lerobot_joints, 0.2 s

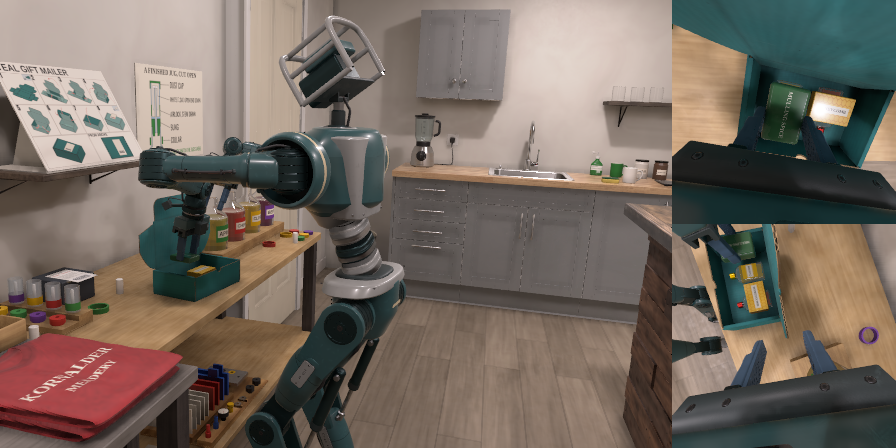R joints 75 41 -66 82 93 -82 -55, 553 -170 228, 9 42 -90, 99 2 11, 50. L joints 89 22 -106 96 76 -70 78, 483 55 119, 21 -1 -98, 0 -100 1, 49. Torso joints 402. Base. Camera -599 1403 574, 40 -89 -20, -91 -41 4
{"right_j1.pos": 74.7, "right_j2.pos": 41.4, "right_j3.pos": -66.2, "right_j4.pos": 82.4, "right_j5.pos": 93.2, "right_j6.pos": -82.1, "right_j7.pos": -54.7, "right_grip.pos": 46, "left_j1.pos": 89.5, "left_j2.pos": 22.2, "left_j3.pos": -106.4, "left_j4.pos": 96.3, "left_j5.pos": 75.5, "left_j6.pos": -70.5, "left_j7.pos": 78.3, "left_grip.pos": 45, "t1.pos": 401.8, "forward.pos": 0.0, "left.pos": 0.0, "turn_left.pos": 0.0}

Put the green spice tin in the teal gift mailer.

{"right_j1.pos": 74.7, "right_j2.pos": 41.4, "right_j3.pos": -66.2, "right_j4.pos": 82.3, "right_j5.pos": 93.3, "right_j6.pos": -82.1, "right_j7.pos": -54.7, "right_grip.pos": 46, "left_j1.pos": 88.7, "left_j2.pos": 21.8, "left_j3.pos": -106.7, "left_j4.pos": 95.6, "left_j5.pos": 74.9, "left_j6.pos": -69.9, "left_j7.pos": 78.3, "left_grip.pos": 36, "t1.pos": 401.7, "forward.pos": 0.1, "left.pos": 0.0, "turn_left.pos": 0.0}
